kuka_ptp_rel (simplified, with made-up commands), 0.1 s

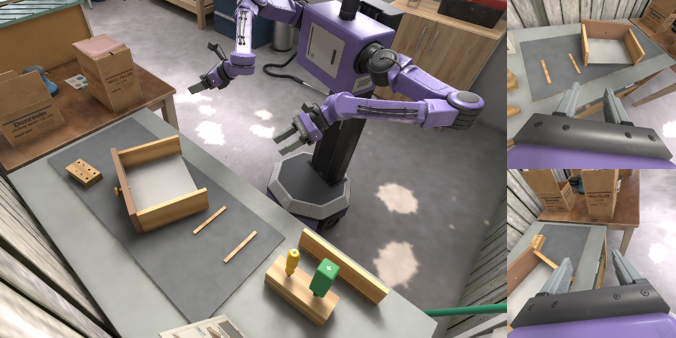R joints 113 -2 63 68 30 122 73, 632 -68 1028, 52 -63 -57, -78 -63 -1, 74. L joints 54 96 124 135 45 45 31, 514 300 986, 79 -21 -58, -26 -96 0, 45. Torso joints 698. Base. Camera 947 845 1624, -36 -57 -74, -87 49 4

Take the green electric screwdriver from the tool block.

; hold
